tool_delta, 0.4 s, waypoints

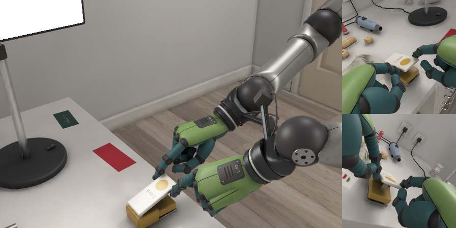R 16 497 600, -32 93 -20, -88 -37 -29, 0, tips 33 78 95, 28 110 121, 5 40 64, -10 38 59, -22 38 55. L 62 479 520, -8 91 40, 98 1 18, 0, tips 33 -78 94, 29 -110 122, 5 -40 64, -10 -38 59, -22 -37 54. Camera 531, -1 50 86, 100 2 0

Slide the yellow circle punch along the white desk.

R490503500500500498500t500500500i506498501m500500500r500499501l500500500 L494513493499500502500t500500500i505499499m500500500r500500500l501500500
